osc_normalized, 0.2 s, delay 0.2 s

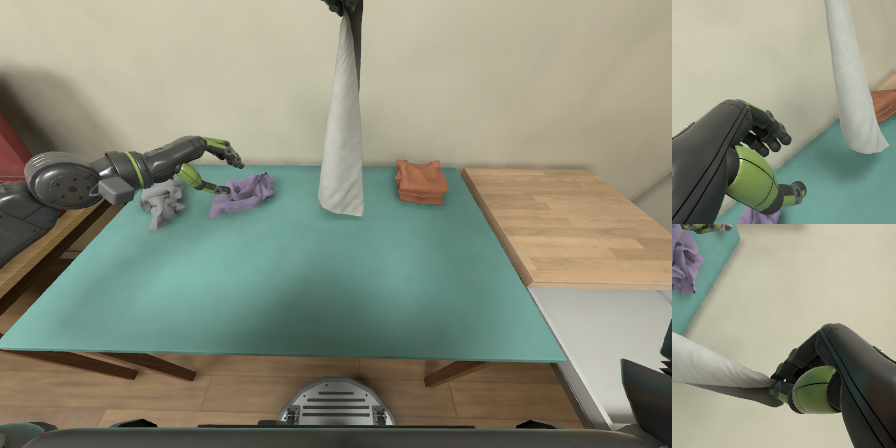R 532 -10 1345, 77 -25 -58, 31 95 0, 0, tips 17 43 125, 20 54 126, 4 46 125, -12 47 122, -27 49 109. L 492 223 1088, 36 -48 -80, -73 39 -57, 43, tips 15 -17 125, 21 -76 126, 4 -76 125, -12 -77 122, -28 -78 109. Base. Head 0 48. Camera 107 2 1370, 67 0 -75, 0 -100 0

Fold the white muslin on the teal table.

[0.006, 0.000, -0.003, 0.000, 0.000, 0.000, 1.00, 0.000, 0.000, 0.000, 0.000, 0.000, 0.000, 0.000, 0.000, 0.000, 0.000, 0.000, 0.000, 0.000, 0.000, 0.000, 0.005, 0.000, -0.003, 0.000, 0.000, 0.000, 0.10, 0.000, 0.000, 0.000, 0.000, 0.000, 0.000, 0.000, 0.000, 0.000, 0.000, 0.000, 0.000, 0.000, 0.000, 0.000, -0.272, 0.000, 0.000, 0.000, 0.000]
